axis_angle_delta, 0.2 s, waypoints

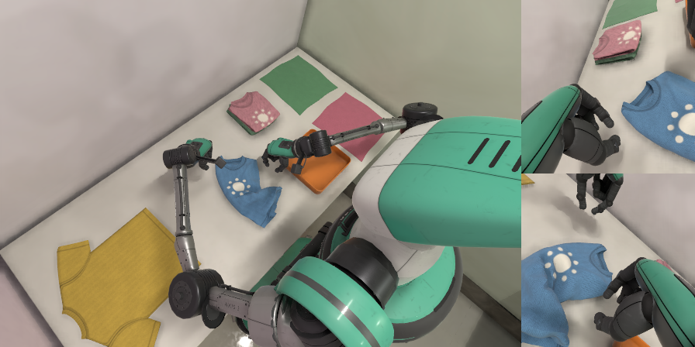R 396 -101 98, -1 11 -99, 97 22 2, 12, tips 15 26 124, 16 64 124, 6 44 74, -10 41 66, -21 39 59. L 547 50 108, -9 -6 -99, -55 83 0, 4, tips 16 -32 123, 16 -59 123, 7 -43 72, -10 -40 64, -21 -39 58. Base. Camera 140 344 992, 26 -39 -88, -71 -69 10

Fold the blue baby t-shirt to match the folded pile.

right position: 2.1 0.0 0.2; rotation: -0.19 0.13 -0.97 2.6; gripper: 1.2; thumb: 0.0 0.1 0.0; index: 0.0 -0.2 0.0; middle: 0.0 0.0 -0.1; ring: 0.0 0.0 -0.1; little: 0.0 0.0 0.0
left position: 0.0 -0.9 -0.7; rotation: 0.01 -0.09 -1.00 2.1; gripper: 1.3; thumb: -0.1 0.6 0.1; index: -0.2 -0.7 0.2; middle: 0.0 0.0 0.2; ring: 0.0 0.0 0.2; little: 0.0 0.0 0.2
base: 0.0 0.0 0.0
